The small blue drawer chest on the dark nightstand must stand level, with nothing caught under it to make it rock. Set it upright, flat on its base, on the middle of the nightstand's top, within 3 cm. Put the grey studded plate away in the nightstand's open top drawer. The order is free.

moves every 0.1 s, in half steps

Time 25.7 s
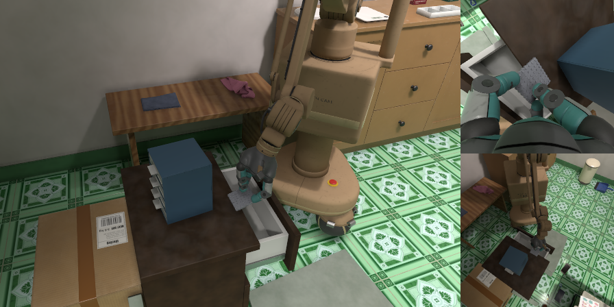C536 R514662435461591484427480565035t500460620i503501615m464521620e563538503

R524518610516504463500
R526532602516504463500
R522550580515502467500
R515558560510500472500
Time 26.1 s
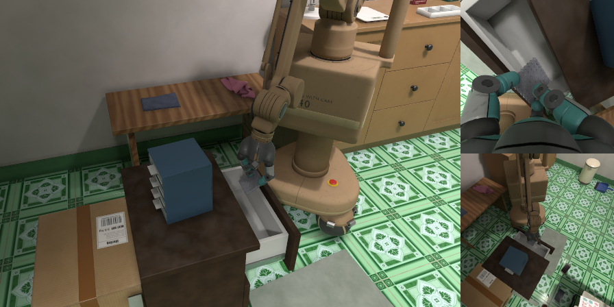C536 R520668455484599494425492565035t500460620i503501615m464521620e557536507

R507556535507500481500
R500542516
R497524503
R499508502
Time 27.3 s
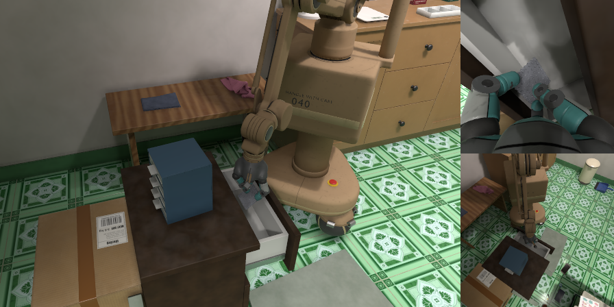C536 R518689459492600497424496565035t500460620i503501615m464521620e550554504

R492544498
R494532498
R496516499
hold
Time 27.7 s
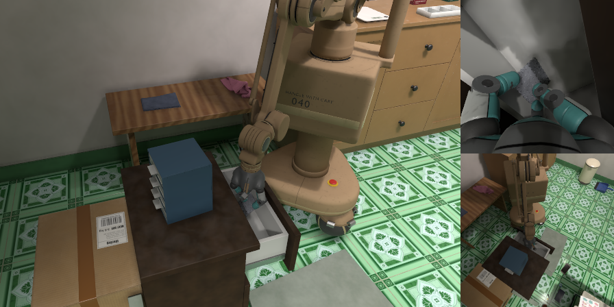C536 R517696459492600497424496565035t500460620i503501615m464521620e549562502

hold
R500502500
R498506499t500504498i509505505m506496498
R500502500t500497499i525514508m499501499
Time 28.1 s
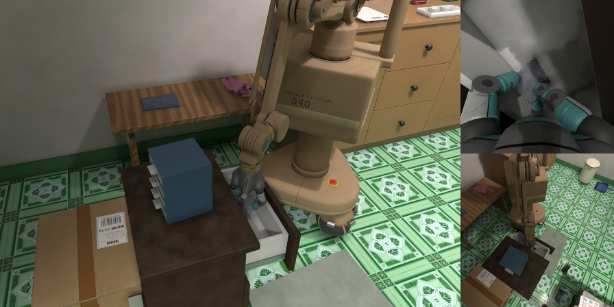C536 R516697459492600497424496565037t500460619i505503617m464521620e549562502

R501492502t500501500i521512505m500500501
R503480503t500499500i504502502m500500499
R506470502t500503500i496498497m503498499
R510454503t500505498i493496493m507496497
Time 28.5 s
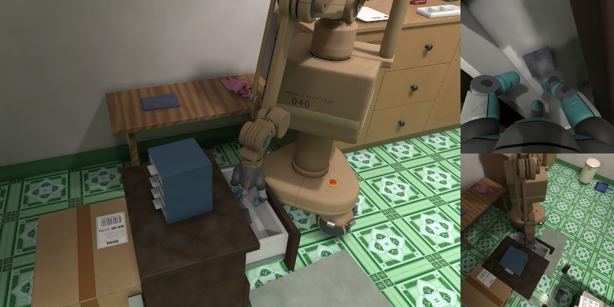C536 R517692459492600497424496565044t500460619i515509620m465520619e549559503

R511442505t500503501i513508499m503499501
R513432506t500497501i522513501m498501501
R515428504t500492501i525514503m493504502
R515424504t500490500i520512501m491505500
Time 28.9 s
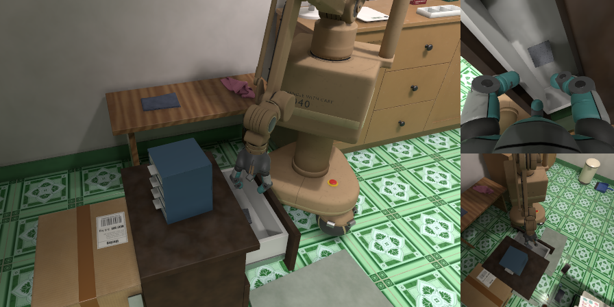C536 R520678460492600497424496565059t500458620i532518620m464521620e552546505

R512420503t500489500i516509500m489506500
R506410502t500488500i514508500m489506500
R502402501501500498500t500488500i512507500m489507500
R501406502t500488500i512507500m489507500
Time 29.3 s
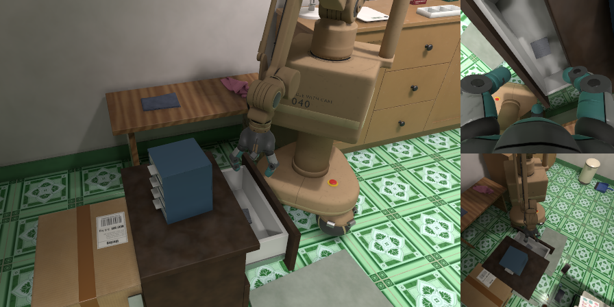C536 R521659460493600498424496565089t500444620i547527620m453527620e557531511

R501416502500500500500t500488500i511507500m489507500
R501434502t500488500i511507500m489507500
R502454501t500488500i511506500m489506500
R500476500t500488500i511506500m489506500
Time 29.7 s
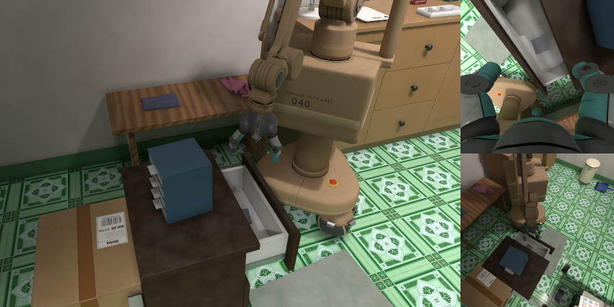C536 R522647461493600498424496565118t500430620i560535620m440535620e561520518

Rt500488500i511506500m489506500
Rt500489498i511506497m490506497
Rt500489495i510506495m490505495
Rt500489494i509505494m491505494
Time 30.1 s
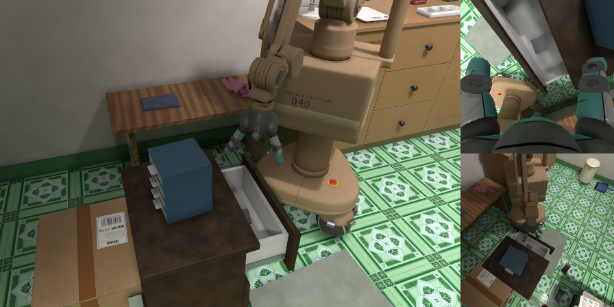C536 R522647461493600498424496565133t500416617i572542618m428541618e561520518

Rt500489492i509505492m489506492
Rt500489491i511506490m489506491
Rt500489491i511507489m489506490
Rt500489490i512507487m489506489
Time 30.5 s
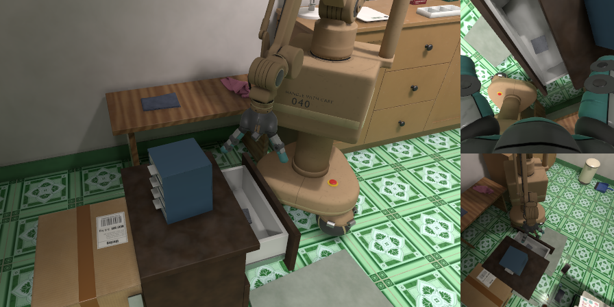C536 R522647461493600498424496565133t500405609i580546612m418547610e561520518

hold
hold
hold
hold
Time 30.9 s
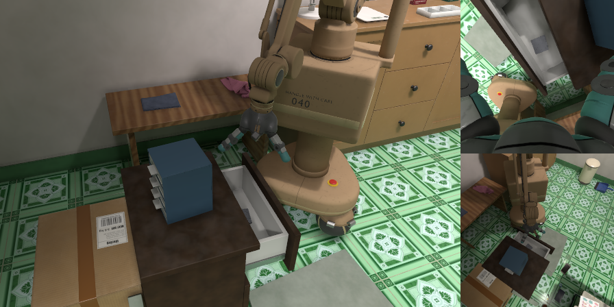C536 R522647461493600498424496565133t500398604i587550605m411552602e561520518

Rt500498498
hold
hold
hold
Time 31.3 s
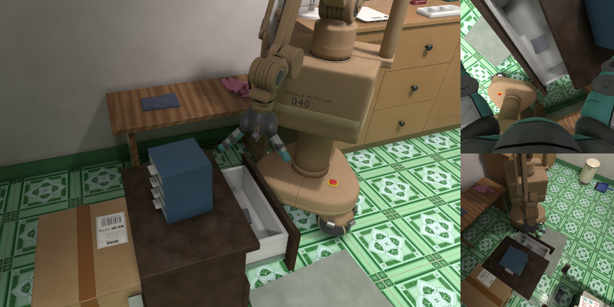C536 R522647461493600498424496565133t500397602i587550605m410552602e561520518

hold
hold
hold
hold
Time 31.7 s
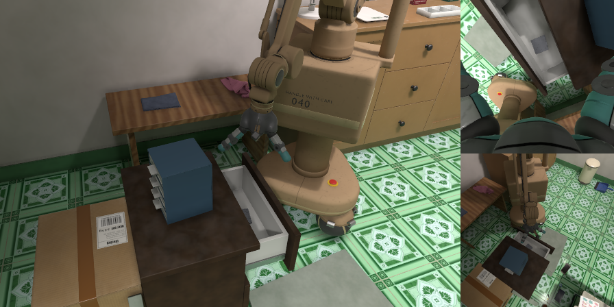C536 R522647461493600498424496565133t500397602i587550605m410552602e561520518

done
